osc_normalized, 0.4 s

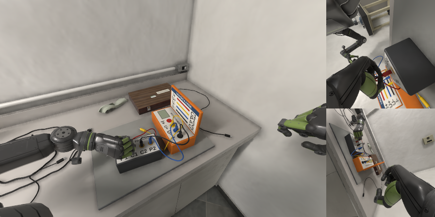R 384 -198 1191, 48 12 -87, 25 93 27, 14, tips 17 27 106, 17 68 108, 6 44 74, -10 40 66, -21 39 60. L 361 241 1018, 85 -38 -35, 43 90 6, 0, tips 17 -38 105, 19 -52 108, 6 -45 63, -10 -42 56, -22 -42 51. Base. Camera 101 28 1439, 74 26 -63, 33 -94 0

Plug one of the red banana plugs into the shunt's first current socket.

[-0.002, -0.001, 0.001, 0.000, 0.000, 0.000, 0.71, 0.000, 0.000, 0.000, 0.000, 0.000, 0.000, 0.000, 0.000, 0.000, 0.000, 0.000, 0.000, 0.000, 0.000, 0.000, -0.010, -0.004, -0.046, 0.000, 0.000, 0.000, 0.99, 0.000, 0.000, 0.000, 0.000, 0.000, 0.000, 0.000, 0.000, 0.000, 0.000, 0.000, 0.000, 0.000, 0.000, 0.000, 0.000, 0.000, 0.000]
